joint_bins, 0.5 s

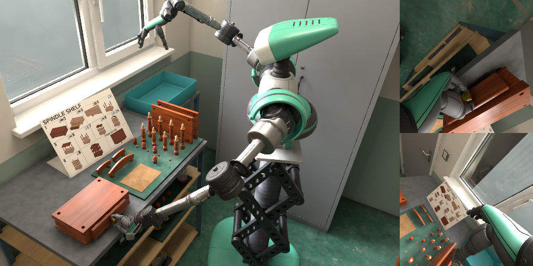R joints 113 37 -74 79 -103 94 -140, 556 -169 571, 0 0 -100, 100 0 0, 96, tips 15 -12 123, 21 106 124, 4 106 125, -13 107 122, -28 104 102. L joints 61 56 -104 64 5 10 -103, 596 380 49, 92 -38 -7, 7 -3 100, 11, tips 16 -29 123, 16 -66 125, 7 -45 69, -10 -42 62, -22 -41 55. Torso joints 367. Base. Camera 163 1240 1112, 10 -82 -57, -99 -14 3

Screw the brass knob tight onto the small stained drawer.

128 128 128 128 128 128 128 255 128 128 128 128 128 128 128 128 128 128 128 128 128 128 128 128 128 128 128 128 128 128 0 125 118 126 130 139 125 128 128 128 128 128 128 128 128 128 128 128 128 128
